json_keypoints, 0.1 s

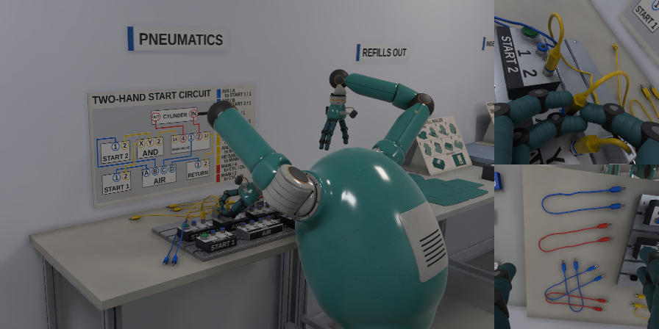R 320 -376 1108, 0 0 -100, 0 100 0, 126, tips 0 -75 146, 12 74 147, -12 74 147. L 458 96 927, 66 53 -53, 74 -55 38, 0, tips 0 12 130, 12 -12 133, -12 3 127. Base. Camera -709 1297 1489, 64 -73 -24, -75 -66 2
{"right": {"points": [320.4, -376.0, 1228.4, 320.4, -449.0, 1108.4, 320.4, -302.9, 1108.4], "thumb": [0.0, -74.9, 145.6], "index": [11.5, 73.6, 146.7], "middle": [-11.5, 73.6, 146.7]}, "left": {"points": [378.7, 32.4, 990.9, 465.4, 90.5, 930.9, 450.5, 101.5, 923.3], "thumb": [0.0, 11.8, 130.3], "index": [11.5, -11.9, 132.6], "middle": [-11.5, 3.4, 127.4]}, "base": [0.0, 0.0, 0.000]}

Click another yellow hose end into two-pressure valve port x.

{"right": {"points": [320.6, -375.8, 1228.7, 320.6, -448.8, 1108.7, 320.6, -302.7, 1108.7]}, "left": {"points": [382.6, 34.0, 995.9, 468.7, 88.7, 931.3, 448.7, 102.7, 921.9], "thumb": [0.0, 15.8, 130.3], "index": [11.5, -15.9, 132.6], "middle": [-11.5, -1.6, 127.4]}}
